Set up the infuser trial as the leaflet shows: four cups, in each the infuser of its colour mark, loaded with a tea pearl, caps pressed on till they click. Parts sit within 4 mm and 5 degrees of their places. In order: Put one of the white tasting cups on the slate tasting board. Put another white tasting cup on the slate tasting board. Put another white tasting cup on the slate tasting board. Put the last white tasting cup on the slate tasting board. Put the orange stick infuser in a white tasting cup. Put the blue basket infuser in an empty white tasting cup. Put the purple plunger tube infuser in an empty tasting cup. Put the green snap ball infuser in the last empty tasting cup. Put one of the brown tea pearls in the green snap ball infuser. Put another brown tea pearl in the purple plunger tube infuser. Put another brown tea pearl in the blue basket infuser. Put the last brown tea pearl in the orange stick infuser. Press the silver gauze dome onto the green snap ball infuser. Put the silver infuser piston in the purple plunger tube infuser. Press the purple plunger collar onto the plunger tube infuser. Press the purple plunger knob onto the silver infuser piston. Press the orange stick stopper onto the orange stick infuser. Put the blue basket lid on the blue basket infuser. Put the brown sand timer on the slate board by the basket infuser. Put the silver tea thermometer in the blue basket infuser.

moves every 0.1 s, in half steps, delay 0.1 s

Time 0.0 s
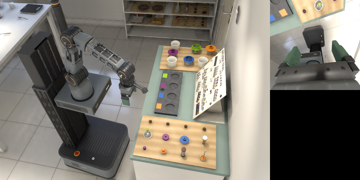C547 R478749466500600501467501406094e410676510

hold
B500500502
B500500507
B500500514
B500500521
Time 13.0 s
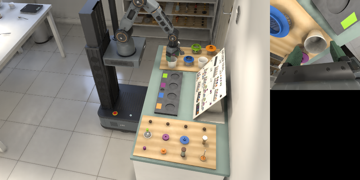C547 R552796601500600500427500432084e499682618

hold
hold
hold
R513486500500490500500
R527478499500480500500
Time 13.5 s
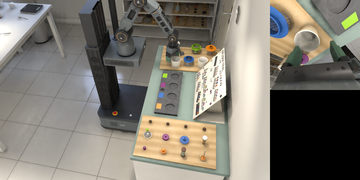C547 R552797601500600500427500431084e499682617

R532492497500476500500
R529510498499480502500
R521510498500488500500
hold
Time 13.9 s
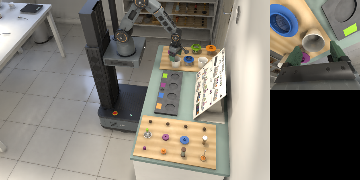C547 R558795601500600500439500421084e502684617

R498500499500500500500
hold
hold
hold
R500514500
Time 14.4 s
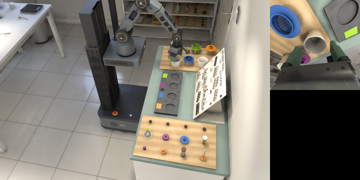C547 R558796601500600500440500420084e503684617

R500528500
R500534500
R500530500
R500518500
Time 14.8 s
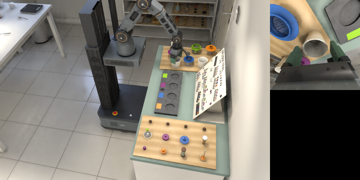C547 R558801601500600500440500420084e506686616

hold
hold
R500500500500500500483
hold
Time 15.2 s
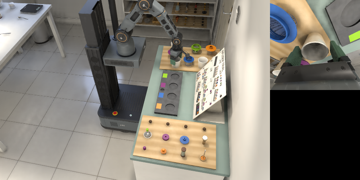C547 R558803601500600500440500420084e508687616

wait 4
R500500500500500500495
hold
hold
R497478488
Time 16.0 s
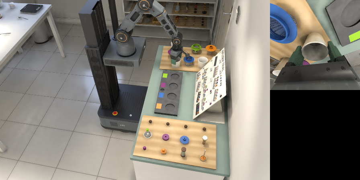C547 R558803601500600500440500420071e508687616

R494458471
R487460441
R483476416500502500500
R481488401500506500500
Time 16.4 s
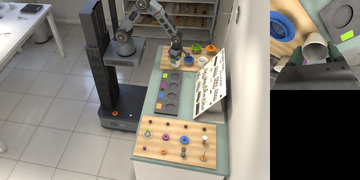C547 R557797594500600500440500420071e503685614

R478494398500506500500
R478496398500506500500
R478498398499506502500
R479498396497506501500
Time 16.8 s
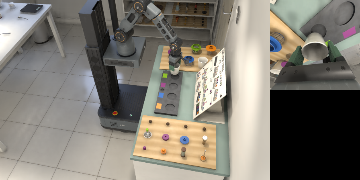C547 R553795575500600501437501422071e501687605

R479498396497506501500
R479498396500506500500
R480498399500506500500
R478498398498506499500
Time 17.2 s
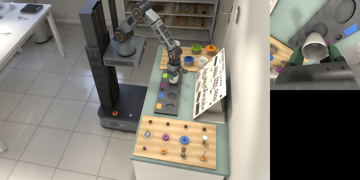C547 R548794549500600501433500425071e501691594

R478498398498506499500
R480498399499506502500
R480498399499506502500
R478498400498506499500
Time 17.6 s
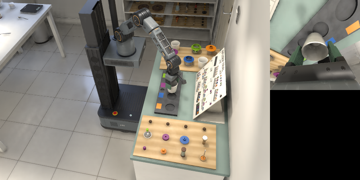C547 R544794530500600501430501428071e500699583

R478500402498506499500
R481504410
R486512425
R490524449
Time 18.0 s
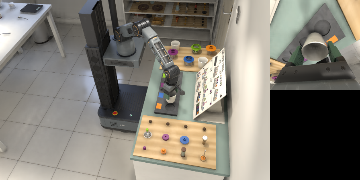C547 R539794506500600500428500431071e499710571

R495530472
R499520488
R499506497500502500500
hold
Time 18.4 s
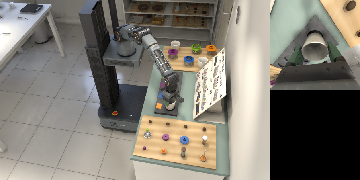C547 R538799498500600500428500431071e500718566

R500500500500500500500
hold
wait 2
R503502499
R503508497
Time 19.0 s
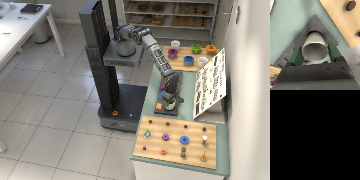C547 R538799498500600500427500431071e500718566

R503518499
R500522500
R500514500
hold
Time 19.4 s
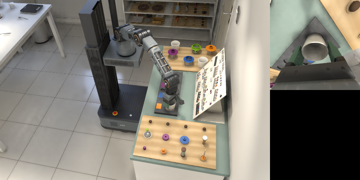C547 R538803498500600500427500431071e500720565

hold
R501502498500500500514
R501502498500500500509
hold
R500496500
R500468500
R504440506500500500504
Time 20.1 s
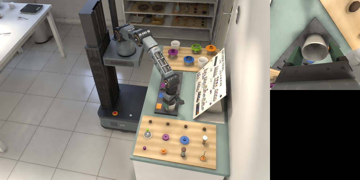C547 R538803497500600500427500431080e500720565

R523438532
R547452561
R560472580500498500500
R562490585
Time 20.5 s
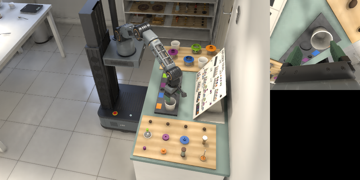C547 R543791504500600500427500431084e501712571

R564500586500498500500
R566500587500496500500
R565500589
R565498589
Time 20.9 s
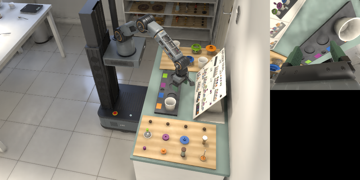C547 R556790521500600499428500430084e507705581

R566500587503498499500
R564500586501496498500
R563500588500496500500
R563500588500496500500
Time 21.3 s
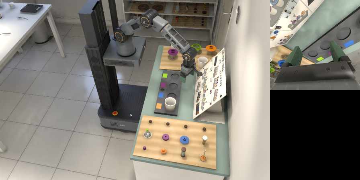C547 R572790543500600500430500429084e512702590

R566500587
R566500587502498501500
R565500589502496501500
R563500588501496498500
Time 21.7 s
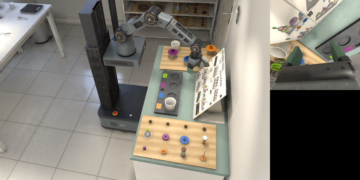C547 R586790562499600500431499427084e519704599

R564500586
R564500586501498498500
R559506582
R553512572
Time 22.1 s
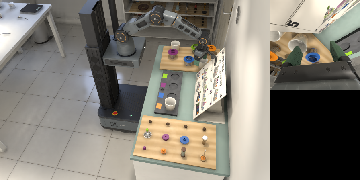C547 R600790581500600500433500426084e526708607

R538528552
R522538530
R510526511
hold
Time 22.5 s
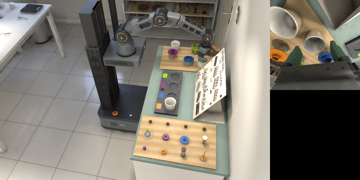C547 R608794593500600500433500426084e532715612

hold
hold
hold
R497512501
R497526503
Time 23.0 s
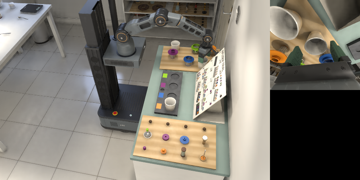C547 R609796594500600500433500426084e532716612

R497532503
R496528500
R496516498
hold
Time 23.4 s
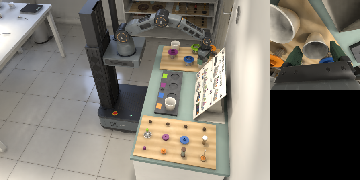C547 R608802594500600500433500426084e533717612

R500500500
R500500500500500500483
hold
hold
hold
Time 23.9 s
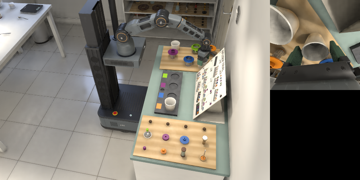C547 R608803594500600500433500426077e533718612

hold
hold
hold
R500500500500500500495
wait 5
R500474500
R496446498
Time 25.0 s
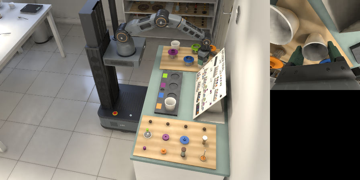C547 R608803594500600500433500426071e533718612

R490422493
R478414486499502502500
R460420471499504502500
R442438458500504500500
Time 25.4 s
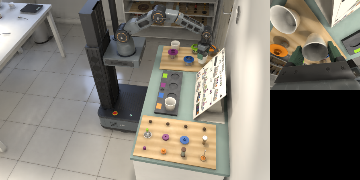C547 R605786592500600500432500426071e529709612

R427468447500504500500
R421496442500506500500
R420510439502506501500
R422512436501506503500
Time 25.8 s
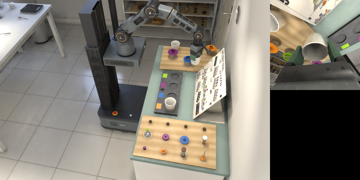C547 R589781580501600500430501429071e518697609

R425514433499506502500
R429516430
R430516426500504500500
R434516424500506500500
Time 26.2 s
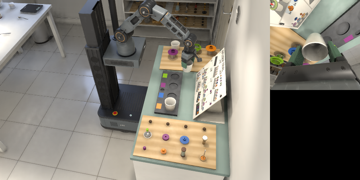C547 R572784565500600500427500431071e510693603

R439516422499506502500
R440516420499506502500
R443514417500506500500
R447514414498506499500
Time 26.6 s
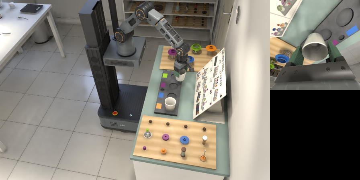C547 R560787550500600500425500434071e505693595

R449516413
R453518415500504500500
R460520425
R467524437499502502500
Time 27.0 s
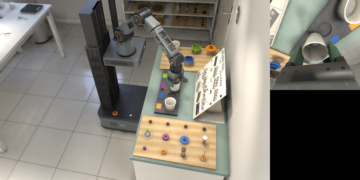C547 R548792529500600501422501437071e502697585

R479532460
R491536481
R498522495
R498506499
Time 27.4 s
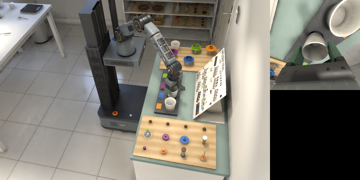C547 R544798521500600500422500438071e502703579

hold
hold
hold
R499504502
R497512501
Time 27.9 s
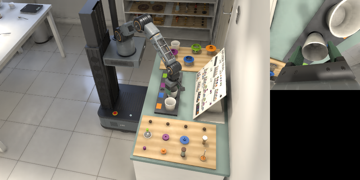C547 R544799521500600500422500438071e502704578

R498520499
R500522500
R500514500
hold
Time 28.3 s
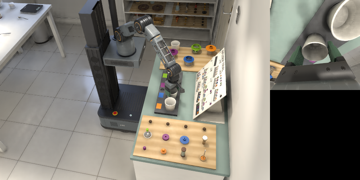C547 R543803521500600500422500438071e502705577

hold
R500502500500500500514
R500500500500500500509
hold
hold
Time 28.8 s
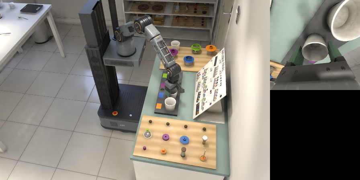C547 R543803521500600500422500438072e502705577

hold
hold
R500484500
R501454503
R504444526
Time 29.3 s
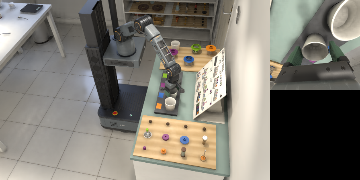C547 R543802521500600500422500438080e502705578

R511460567500498500500
R516478595500494500504
R518490605500492500500
R517496607500490500500
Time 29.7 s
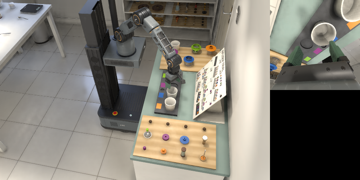C547 R545793534500600500423500436080e500695587

R518496605502486501500
R517496607502484501500
R517498607500486500500
R516498606500486500500
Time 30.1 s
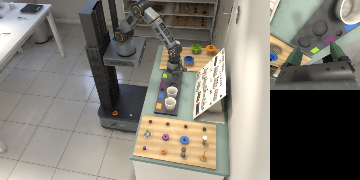C547 R549792557500600500429500429084e500688599

R518498605503484499500
R518498605503484499500
R517496607502486501500
R517496607500486500500
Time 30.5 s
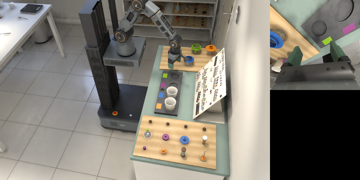C547 R552791577500600500437500423084e499684610

R517498607500484500500
R517498607503484499500
R518498605503484499500
R520496606502486501500
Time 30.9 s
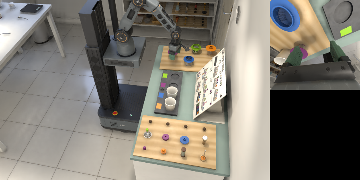C547 R556791604500600500447500415084e498682619

R519496608502486501500
R519498608500486500500
R517498607501486498500
R517500602503488499500
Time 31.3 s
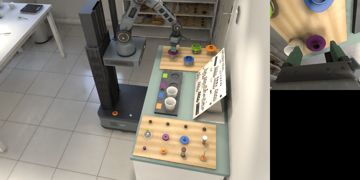C547 R560790627500600499457499410084e499682628

R517506598502492501500
R515520579
R510534551
R504532524
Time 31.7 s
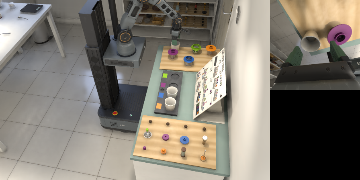C547 R563792647500600499462499407084e503684636

R503516508
hold
R500500500
hold
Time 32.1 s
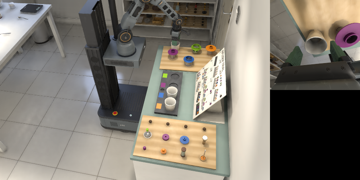C547 R564796650500600500462500407084e506686637

hold
R498514499
R498526499
R498532499
R496530498
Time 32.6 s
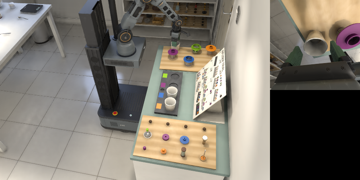C547 R563799650500600500462500407084e508687638

R498518499
hold
R500500500
R500500500500498500483
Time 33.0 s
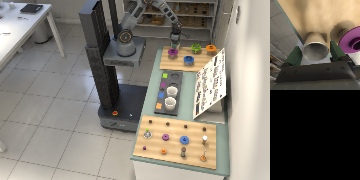C547 R563803650500600500462500407084e510689638

hold
hold
hold
hold
